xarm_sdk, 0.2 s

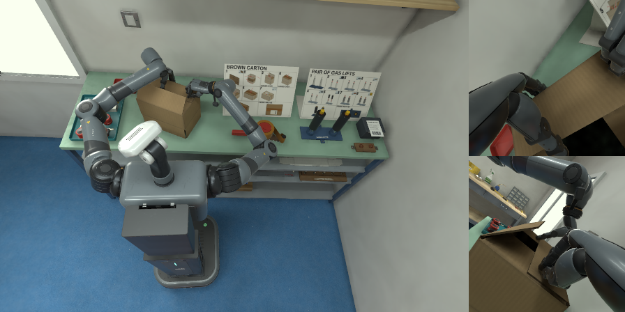R 604 -57 1048, 19 47 -86, 30 81 51, 0, tips 14 46 120, 24 50 125, 6 53 126, -13 51 121. L 680 68 1037, -22 10 -97, -90 36 25, 96, tips 17 13 122, 29 -107 123, 6 -107 125, -18 -107 121. Base. Camera -324 -156 2044, 49 -10 -86, -5 -100 8
right.set_servo_cartesian([603.9, -56.7, 1047.7, 149.6, 0.7, 159.5])
right.set_gripper_position(0)
right.move_thumb(14.3, 45.6, 120.4)
right.move_index(23.7, 50.0, 124.7)
right.move_middle(5.6, 52.9, 125.7)
right.move_ring(-13.0, 51.3, 121.0)
left.set_servo_cartesian([679.9, 67.7, 1036.8, 165.8, 0.6, -111.9])
left.set_gripper_position(850)
left.move_thumb(17.1, 12.9, 121.9)
left.move_index(29.1, -106.6, 123.2)
left.move_middle(5.6, -106.6, 125.1)
left.move_ring(-18.0, -107.4, 120.7)
base.move(0.0, 0.0, 0.0)

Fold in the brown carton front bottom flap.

right.set_servo_cartesian([599.9, -55.9, 1045.9, 149.6, 0.6, 159.5])
right.move_thumb(16.2, 42.6, 121.8)
right.move_index(23.7, 50.0, 124.2)
right.move_middle(5.6, 50.3, 124.2)
right.move_ring(-12.9, 51.8, 121.2)
left.set_servo_cartesian([672.7, 84.1, 1037.2, 165.5, 0.8, -116.6])
left.set_gripper_position(848)
left.move_thumb(17.3, 12.4, 122.2)
left.move_index(28.7, -106.6, 123.6)
left.move_middle(5.6, -106.7, 125.0)
left.move_ring(-17.9, -107.7, 120.9)
